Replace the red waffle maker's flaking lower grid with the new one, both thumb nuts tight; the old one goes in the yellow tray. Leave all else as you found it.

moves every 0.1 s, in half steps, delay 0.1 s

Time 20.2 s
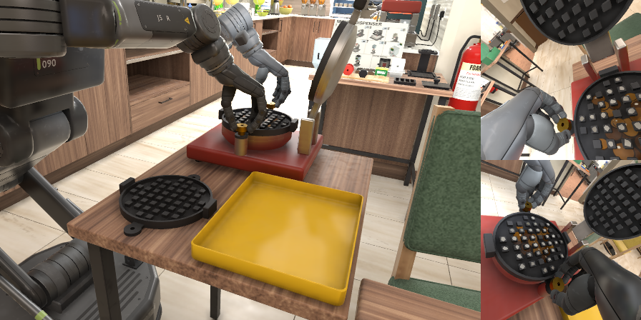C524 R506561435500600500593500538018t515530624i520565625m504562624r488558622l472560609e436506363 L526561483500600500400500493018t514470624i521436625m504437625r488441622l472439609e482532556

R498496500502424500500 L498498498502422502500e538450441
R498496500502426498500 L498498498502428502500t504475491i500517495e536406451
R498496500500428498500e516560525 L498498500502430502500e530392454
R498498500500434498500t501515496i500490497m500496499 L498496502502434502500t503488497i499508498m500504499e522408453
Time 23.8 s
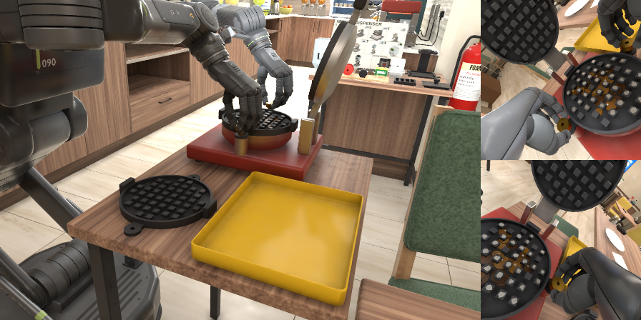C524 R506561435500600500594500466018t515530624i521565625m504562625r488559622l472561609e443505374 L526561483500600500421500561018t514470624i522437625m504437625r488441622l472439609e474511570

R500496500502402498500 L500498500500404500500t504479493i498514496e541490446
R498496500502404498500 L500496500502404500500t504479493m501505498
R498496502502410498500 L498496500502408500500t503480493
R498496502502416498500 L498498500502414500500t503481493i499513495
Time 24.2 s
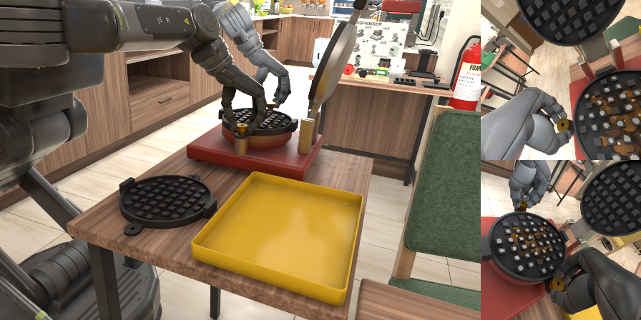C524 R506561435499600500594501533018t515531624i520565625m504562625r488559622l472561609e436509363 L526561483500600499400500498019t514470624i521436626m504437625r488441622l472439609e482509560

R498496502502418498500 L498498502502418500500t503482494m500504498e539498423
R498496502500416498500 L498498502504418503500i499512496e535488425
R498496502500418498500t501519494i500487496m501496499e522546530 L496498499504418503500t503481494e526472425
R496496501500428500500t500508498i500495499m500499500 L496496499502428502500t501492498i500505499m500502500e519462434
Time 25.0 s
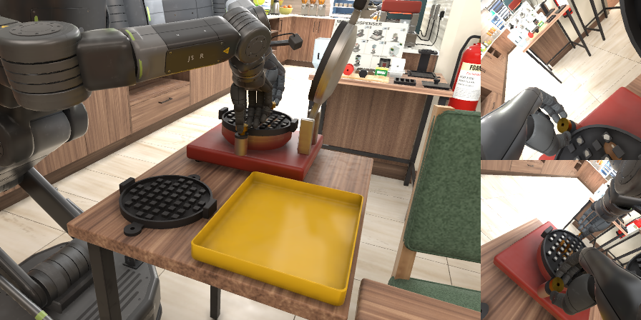C524 R506561435500600501522499598022t515528624i520567625m504563625r488559622l472561609e440520369 L526561483500600500450500413022t514472624i522435626m504435625r488441622l472439609e492501536

R496498499t500496500i500505500m500505500r500506500l500506500 Lt501504500i500496499m500496500r500495500l500495500
Rt501496500i500502500m500505500r500509500l500509500 Lt501503500i500495499r500491500l500491500
Rt500497500 Li500497499
Rt500499500r500504500 Li500499500
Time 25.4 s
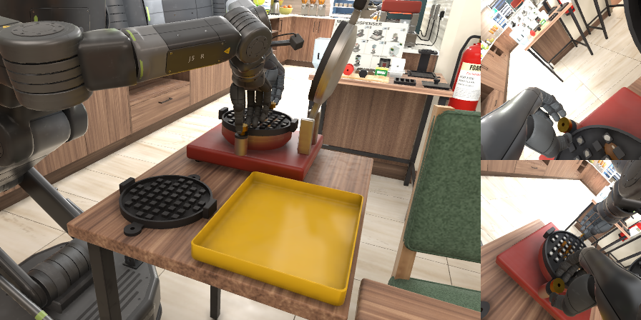C524 R506561435499600501520499598030t515524624i520571625m504568625r488566622l472569609e440520369 L526561483500600500451500413030t514476624i521431625m504432625r488435622l472432609e492501535

R498498498500516500500 L498498500500514500500m500499500e495480505
R498498498500536500500 L498498500500534500500e489468520
R496496497498558500500e481492469 L496496499500558500500
R496496499498574500500 L496498499500574500500
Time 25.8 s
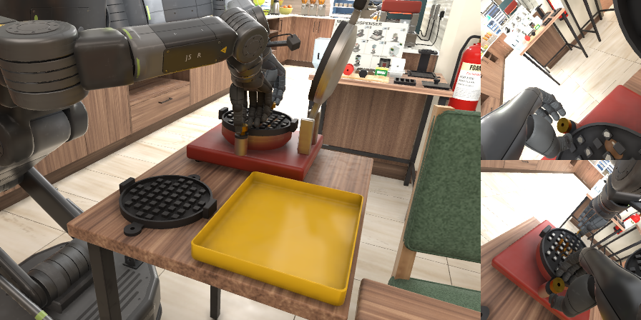C524 R506561435499600501532500595031t515523624i520570625m503569625r488570622l472573609e438519367 L526561483500600500441500419031t515476624i521430625m504430625r488430622l472428609e491498537

R498498500500582500500 L498498500500582500500
R500496500500584498500 L498496500498584500500
R498498502500586498500e500478500 L498496500498584500500
R498498502500588500500 L498496500500586500500
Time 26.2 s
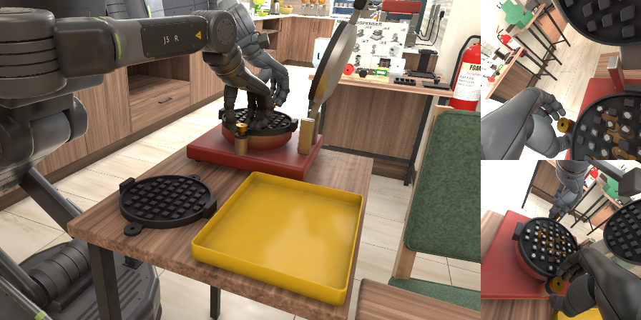C524 R506561435500600500578500562031t515523624i520570625m503569625r488570622l472573609e435514361 L526561483499600501406500465032t515476624i521430625m504430625r488430622l472428609e486499551

R498498500500594500500 L498498500500594500500
R498498498500596500500 L498498500498596500500e455516568
R498498500500592500500 L498496500498590500500
R498498500500586500500 L498496500498584500500
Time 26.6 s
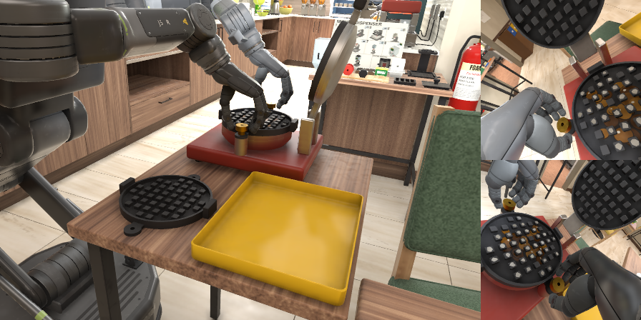C524 R506561435500600501600500501031t515523624i520570625m503569625r488570622l472573609e439512367 L526561483499600501405499530032t515476624i521430625m504430625r488430622l472428609e478502565

R498500498500582500500e536494567 L498498500498580500500
R498498498498580502500 L500498500498578500500
R496498499498578502500 L500496500498576500500
R496498501500578502500t500506500i501495500m501496500r500495500l500495500e527506573 L500496498498578500500t500497500i500504500m500504500r500505500l500505500
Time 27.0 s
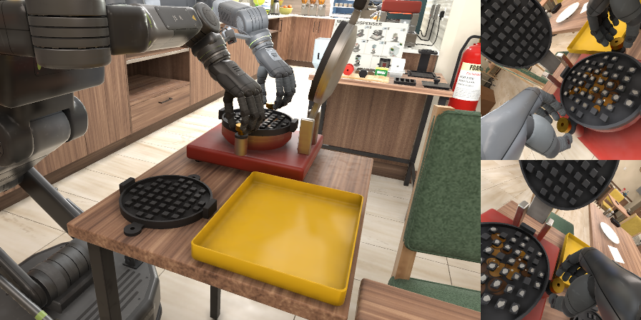C524 R506561435501600501583499444031t515523624i520570625m503569625r488570622l472573609e446511379 L526561483500600501438499579032t515476624i521430625m504430625r488430622l472428609e473505570

R496500499500582502500m501495500e522490575 L498496498500582500500t500496500
R496498499500586502500t500506500i500494500m500495500r500495500l501495500e519484580 L498496498500586500500i500504500m500504500r500505500l501505500
R496498499500578502500t500500499i500495500m500495500r500495500l501495500e514482573 L496498497500578500500t500497500i500504500m500504500r500505500l501505500
R496498499500558500500t501509498i499495499m500499500r500495500l500495500 L496498497498560500500i500504500m500504500
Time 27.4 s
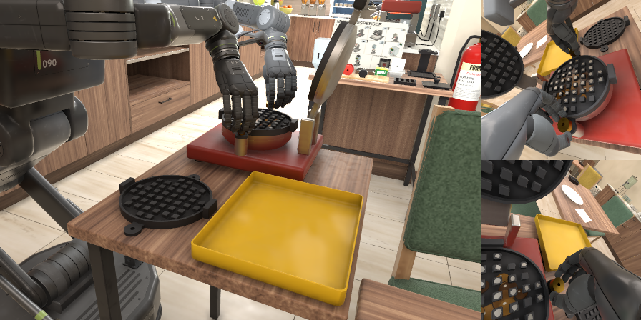C524 R506561435501600500536500407022t514528625i521566626m504565625r488565622l472568609e450510394 L526561483500600501493499600025t515473624i521433625m504434625r488435622l472433609e477507566

R498496500500522500500t504520494i499490496m500497498 L496498499500524500500t501500500i500501500m500499500r500503500l500503500
R496498499500482500500t505526491i499487495m500496497 L498496500500482500500t501487497i500505498m500501499
R496496497500448500500t504520493i500489496m500496498 L498496500500448498500t502476492i500511496m500504498
R498496498500428500500t504523492i500485495m500494498r500498500l500498500 L496496499500430498500t503471489i499515495m500507498e470480536
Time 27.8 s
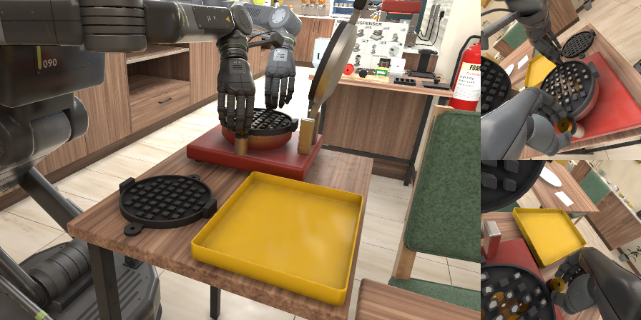C524 R506561436500600500519500402019t514530624i521565625m504563625r488561622l472563609e451508399 L526561483500600500512500599022t515472624i521435625m504436625r488439622l473437609e480508563

R499496496500420498500t503526491i499482495m500493498 L496496497500422500500t503474490i499516495m500506498
R499496496500420498500t504528489i499481493m501492497 L499496496500420500500t504473490i499518494m501508497r500502500l500502500
R500496498500422500500 L499498496500422500500m501509497
R500496498500424500500t504527490i499482494m501494498 L498498498500424500500r500502500l500502500e495480503
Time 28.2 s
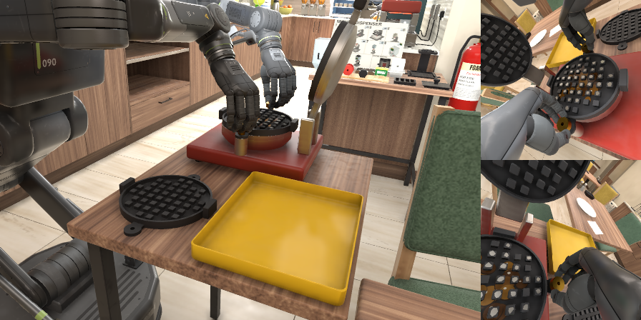C524 R505561435500600500567500426018t515531624i522565626m504562624r488559622l472561609e448506386 L526561483500600500459500591018t514469623i522436625m504437625r488440622l473438609e474504569

R500496498502424498500t504526490i498483494m500495498 L498498498500422500500t505472489
R500496498502422498500e469502438 L498496498500422500500e513478482
R500496500502418500500t504524491i498484495 L498496498500420498500
R500496500502412500500t504523492i499485495m501496498 L498496498502412498500
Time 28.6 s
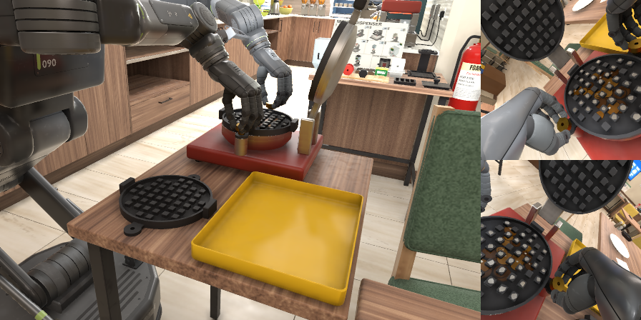C524 R506561435500600500596500473018t514531624i521565625m504562625r488559622l472561609e442506372 L526561483499600500417500555018t514470624i522436625m504437625r488441622l473440609e474500569

R498496500502404498500t504522492e468514450 L500496498502404500500t506473490i498516495m500508497e543476434
R498496500502406498500 L500496498502406500500
R498496500502412498500 L500496500502410500500t506475491i498515495
R498496502502418498500i499484495 L498498500502416500500t505476491i499514495m500507497e537482423
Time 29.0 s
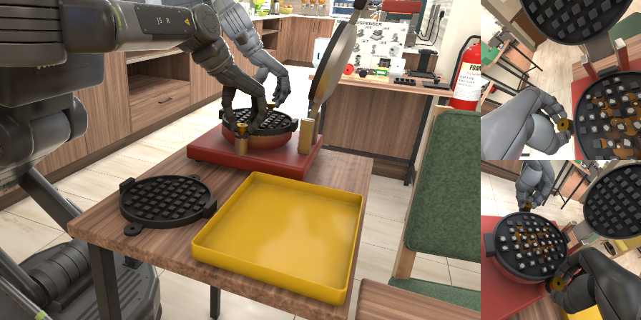C524 R506561435499600500593501538018t515531624i521565626m504563625r488559622l472561609e435508362 L526561483500600500400500493018t514470624i522436625m504437625r488441622l473440609e482496557

R498496502502418498500t503523491m500495498 L498498500502418500500t504478493i499513496m501506498
R498496502500418498500 L498496500502418500500t504479493
R498496502500420500500t502517495i499488497m500496499e523550534 L498496500502420500500t503485496i499509498m500504499
R495496503500430500500t501505499i500496499m500499500 L498498500502430500500t501495499i500503499m500501499e519504442
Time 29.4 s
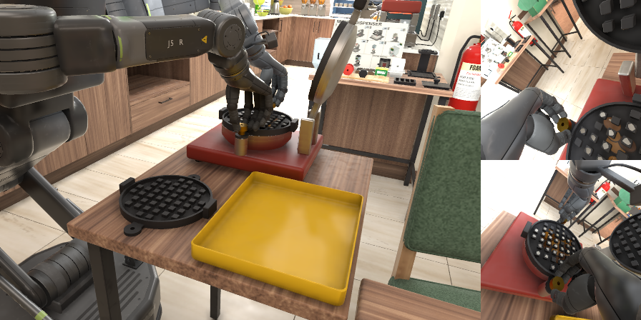C524 R506561435500600500556500583018t515531624i521566626m504563624r488559622l472561609e436515363 L526561483500600499422500438019t515470624i521436626m504437625r488441622l473440609e488494542

R495496503502452500500t500499500i500501500m500501500r500501500l500501500 L498498500502454500500t500501500i500499500m499500500r500499500l500499500
R496496501500492500500t500499500m500502500r500502500l500502500 L496498499502494502500m500499500r500498500l500498500
R496498499498532500500t500499500i500502500m501502500r500503500l500503500 L496498499502530502500t501501500i500498500m500498500r500497500l500497500
R496498497498562500500t500499500i500503500m500503500r500503500l500503500 L496496499500560500500t501502500i500498500m500498500r500497500l500497500e485492544
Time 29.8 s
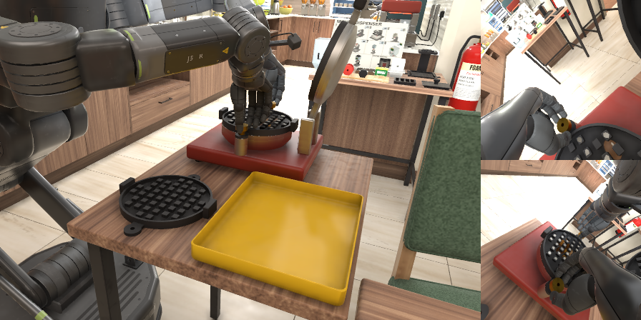C524 R506561435499600501526499596023t515527624i522566626m504564625r488560622l472562609e439520368 L526561483500600500445500417022t514472624i522434626m503436625r488441622l472439609e491494535

R496498499500578500500t501496500i500504500m500504500r500507500l500507500 L498498502500578500500t501505500i500495500m500495500r500493500l500493500
R496498499500584500500i500502499m500504500r500509500l500509500e486472475 L496496501500584500500t500504500i500497500r500491500l500491500
R496502499500586500500i500501500e498484489 L496500501500584500500t500502500e470512572
R500498500500586500500 L500500500500586500500
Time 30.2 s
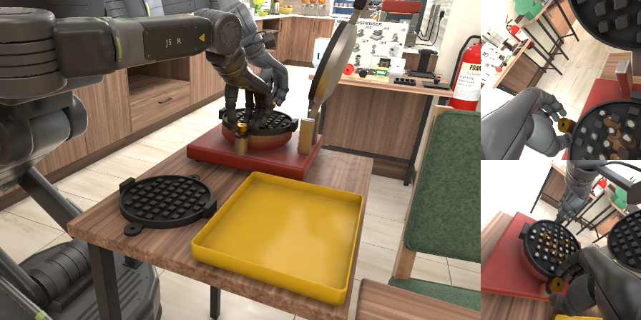C524 R506561435500600500570500571030t515524624i522570626m504568625r488567622l472569609e435515362 L526560483500600500411500454030t515476624i522430626m503431625r488433622l472431609e487494547

R500494498500590500500i499499500 L500496498500590500500
R498498500500596500500 L496496499500594500500i499500500e458520572
R498498502500596500500 L496496499498592500500
R498496500498590500500 L498496500498588500500m501500500
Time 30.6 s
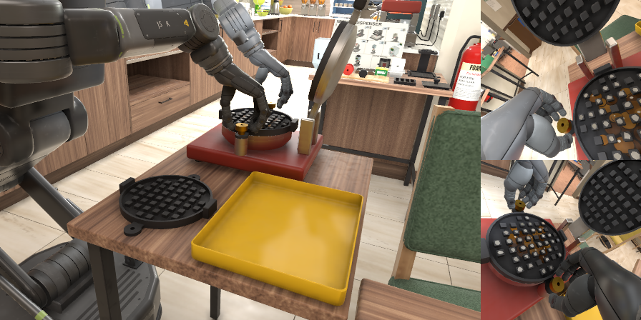C524 R506561435500600501599500513031t515523624i521570626m504569625r488571622l472573609e437511365 L526561483500600501402499518031t515476624i521430626m503430625r488430622l472428609e479498562

R498502498498582500500 L498502502500582500500
R498500498500578500500 L500498500500576500500
R496500499500576502500e534500566 L500498500498574502500
R496498499500574502500 L498496498498574500500
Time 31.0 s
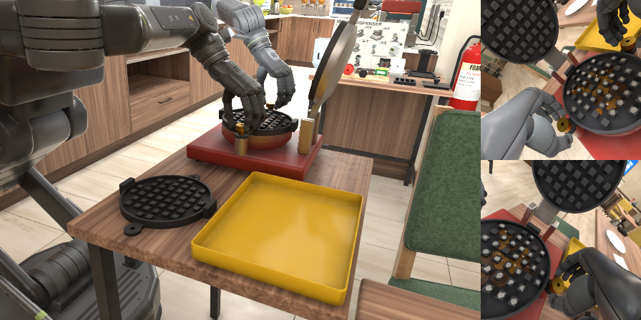C524 R506561435501600501589499453031t515523624i521570625m504569625r488571622l472573609e444511377 L526561483500600501430499572031t515476624i521430626m504430625r488430622l472428609e474501570

R496498499500576502500t500505500i500495500m500496500r500495500l501495500e527502571 L498496500498576500500t500495500i500506500m500505500r500505500l500505500
R496496501500580502500e522488577 L498496500500580500500e522532479
R496500499498582502500t500505500i500495500m500496500r500495500l500495500e520484578 L498498498500582500500i500507500m500505500r500505500l500505500
R496498499498574502500t500505500i500495500m500496500r500495500l500495500e515484571 L496500499500574500500t500499500i500503499m499500500r500506500l500506500
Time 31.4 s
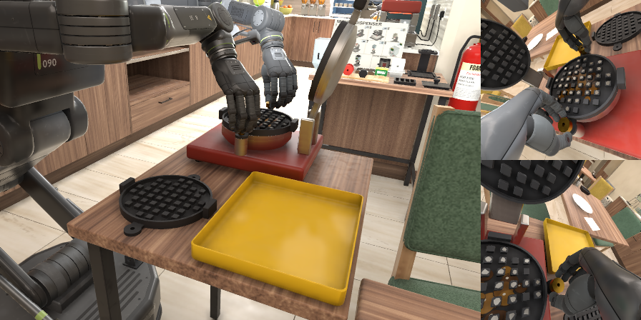C524 R506561435501600501550500413025t515527625i521566626m504566625r488567622l473569609e449510390 L526560483500600500478500598024t515473624i521434626m504434625r488433622l472432609e476506568

R496498499500558500500t500502499i500498499m500501500r500495500l500494500 L498496498500560500500t501487496i500508497m500502498r500506500l500506500
R496498499500522500500t502514496i500492497m500498499r500496500 L496496499500524500500t502476492i500514495m500505498
R496498499500482500500t503521493i500489496m500497498 L496498499500482500500t502478493i500513496
R498496498500448500500t503513496i500492498m500498499e492480462 L496496497500448498500t501479493i499513496
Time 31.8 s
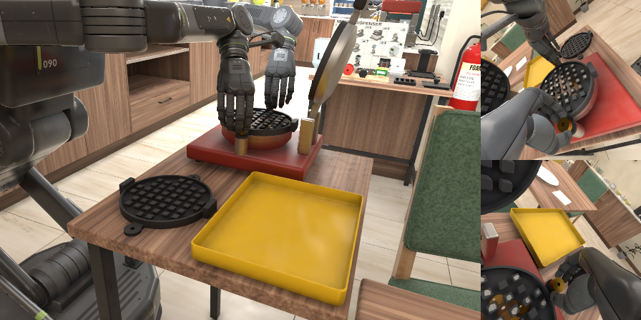C524 R506561435500600500513500401021t514529624i521565625m504565625r488561622l473562609e451509400 L526561483500600500518500598019t516471624i521436625m504437624r488440622l472438609e481509562

R498496498500428500500t503514496i499490497m500498499e487486441 L498496498500428498500t502482494i499512496e468482533
R499496496500418498500t503518494i499487496m500497499 L498496498500418498500
R498496498502418498500t502521493i499486496m500496499 L498496498500418500500t503479493i499514496m500505498
R498496498502422500500t502524491i499484495m500496499 L498496498500422500500t504476491i499515495
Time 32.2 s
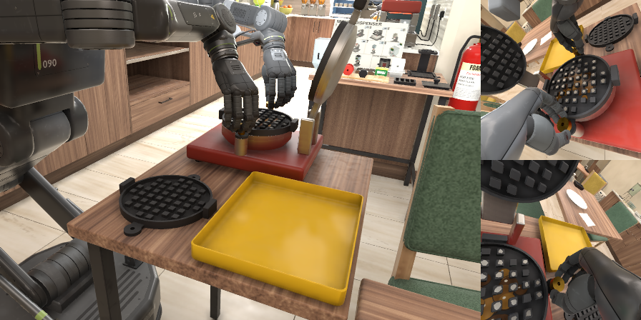C524 R506561435501600500557499418020t516530624i521565625m504564624r488560622l473562609e449506389 L526561483500600500471500596019t514470624i521436625m504437625r488440622l472439609e475506569

R500496498500424500500t502526489i499483494m500495498 L498498498500424500500t504473489i499517494m500506497
R500496498500422500500t502527489i499482494e471496439 L498498498500422500500e505482493
R500496498502420498500 L498496498500420500500t505472489i499519494m501508497r500502500l500502500
R500496498502416498500 L500496498500414500500
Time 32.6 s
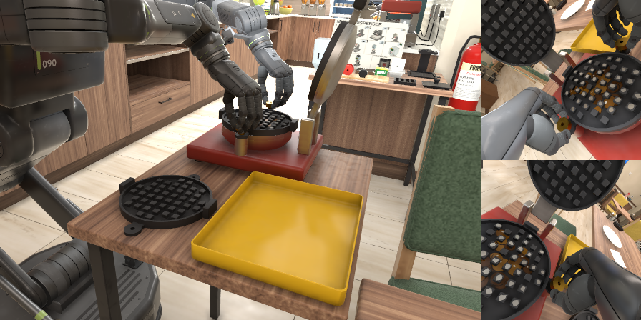C524 R506561435500600500592500461018t516531623i521565625m504563624r488560622l473562609e443506375 L526561483500600500424500565018t514469623i522436625m503437624r488440622l472439609e474503570

R500496498502410500500e465510444 L500496498500408500500e536478451
R500496498502404500500 L498496498502402500500t505474490i498517494
R500496498502408498500 L498496498502408500500t505476491i498516494
R500496500502414498500 L498498500502412500500t505478493i498515495m500507498e541480424
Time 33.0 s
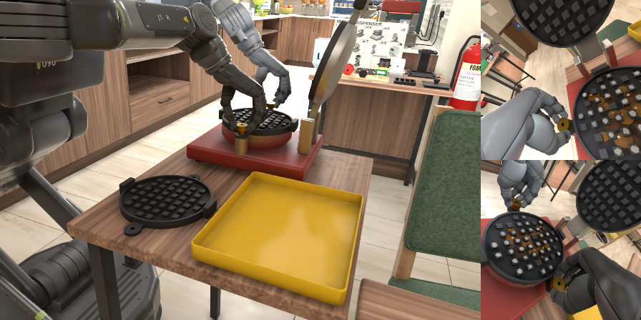C524 R506561435499600500597501525018t516531624i521565625m504563624r488560622l473562609e436508364 L526561483500600500400500506018t514470624i523437626m504437624r488442622l472441609e480499561

R500496500502418500500 L498496500502416500500t505479493i498514495m500506498
R500496500502418500500 L498496500502418500500t505480494i498513496
R500496502502416498500 L498498500502418500500t505481494
R498496502502422498500t500516495i499488497m501497499e523552532 L498498500502422502500t503488497i499507498m500503499e523494431
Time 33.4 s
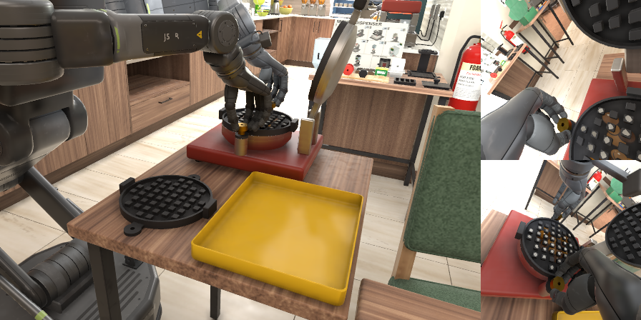C524 R506561435499600500565501576018t516531623i521566625m504563624r488560622l473562609e435513362 L526561483500600499415500447019t515471624i522437626m504437625r488442622l472441609e488497546

R498496502502436500500t500503500i500498500m500499500 L496498499502434502500t500498500i500501500m500501500e516482440
R498496502502454502500t500499500i500501500m500501500r500501500l500501500 L496496499502452502500t499500500i501499500m500499500r500499500l500499500
R498496502500476502500t500499500i500501500m500502500r500502500l500502500 L496496499502476502500t500501500i501499500m500498500r500498500l500498500
R496496501500492500500t500499499i500502499r500503500l500503500 Lt501501500i500498500m500498500r500497500l500497500
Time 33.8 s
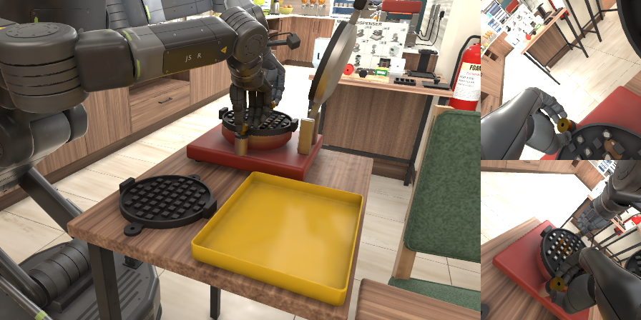C524 R506561435500600501523500597021t517529624i521567626m504564624r488560622l473562609e440521368 L526561483500600500449500414021t514472624i522435626m504437625r488442622l472440609e491495535

Rt500498500i500502500m500503500r500503500l500503500 Lt501502500i500498500m500498500r500497500l500497500
Rt500497500i500503500r500504500l500504500 Lt501505499i499494499m500495500r500491500l500492500
Rt500498500 Lt501503500i499496499r500490500l500490500
Rt499497500i500501500m500501500r500505500l500505500
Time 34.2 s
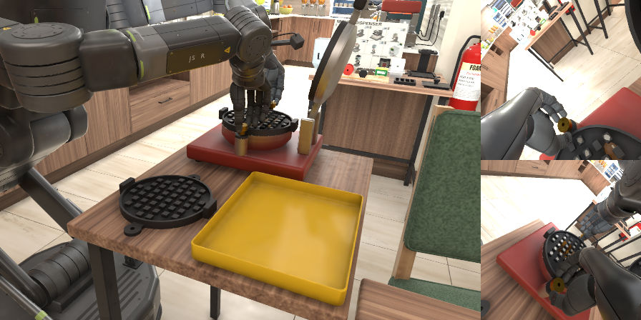C524 R506560435500600500520500598026t517527624i521569626m504567624r488564622l472566609e440521369 L526560483500600500451500413027t515475624i522432626m504433625r488437622l472435609e491495534

R498498500500502500500m500502501r500505500l500505500
R498498500500516500500 L498498500500516500500i500501500
R498498498500536500500 L498498500500536500500e492494523
R496498497500558500500m500501500 L496496499500558500500
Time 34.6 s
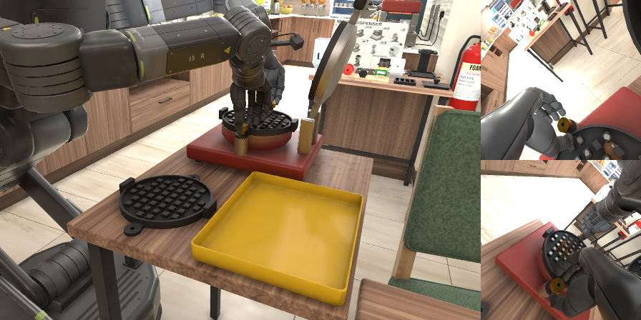C524 R506561435499600500524500597030t516524624i521570626m504569625r488570622l472572609e440521368 L526561483499600500447500415032t515477624i521430625m504430625r488430622l472428609e491495535

R496498499500574500500 L496496499500574498500e482494552
R496498499500582500500 L496498499500582500500
R498496500500584500500e490474486 L498496500500582500500
R498496500500584500500 L498496500498584500500
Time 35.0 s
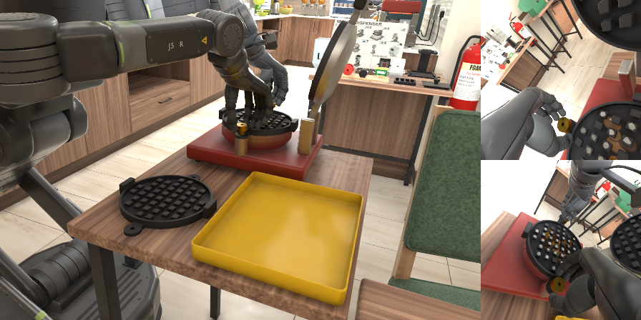C524 R506561435499600500567500574031t516524624i521570626m504570625r488570622l472572609e435516362 L526561483499600501413500451031t515477624i521430625m504430625r488430622l472428609e487494546

R498498500500588500500 L498498500498588500500
R498498500500594500500 L498498500498592500500e458520574
R500498500500598500500 L498498500500596500500
R500496500500594498500 L498496500498592500500
